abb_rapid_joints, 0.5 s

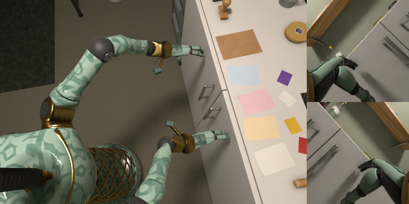R joints 108 -14 45 72 45 57 -61, 551 50 734, 49 -1 -87, 87 -1 49, 81, tips 13 -10 103, 17 89 104, 3 90 105. L joints 123 32 -15 78 -60 37 35, 546 380 734, 49 -1 -87, -87 1 -49, 81, tips 13 10 103, 17 -89 104, 3 -90 105. Torso joints 469. Camera 372 -27 1472, -1 32 -95, 99 -16 -6
T_ROB_R: MoveAbsJ [107.5,-13.6,45.0,71.5,45.3,56.9,-60.6], vmax, fine, tool0;
T_ROB_R: g_MoveTo 80.6;
T_ROB_R: Set_thumb [12.7,-10.4,103.3];
T_ROB_R: Set_index [17.4,89.4,104.0];
T_ROB_R: Set_middle [3.4,89.6,105.3];
T_ROB_L: MoveAbsJ [123.2,32.2,-15.3,78.1,-60.2,36.5,34.8], vmax, fine, tool0;
T_ROB_L: g_MoveTo 80.6;
T_ROB_L: Set_thumb [12.7,10.4,103.3];
T_ROB_L: Set_index [17.5,-88.8,103.9];
T_ROB_L: Set_middle [3.5,-89.5,105.3];
Set_torso [468.6];

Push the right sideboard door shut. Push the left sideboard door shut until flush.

T_ROB_R: MoveAbsJ [105.2,-14.5,44.0,65.2,45.6,53.5,-63.3], vmax, fine, tool0;
T_ROB_R: Set_thumb [12.6,-10.3,103.3];
T_ROB_R: Set_index [18.0,89.9,104.0];
T_ROB_L: MoveAbsJ [118.1,31.1,-12.4,69.7,-62.6,34.0,40.1], vmax, fine, tool0;
T_ROB_L: Set_thumb [12.7,10.3,103.3];
T_ROB_L: Set_index [17.1,-89.7,104.0];
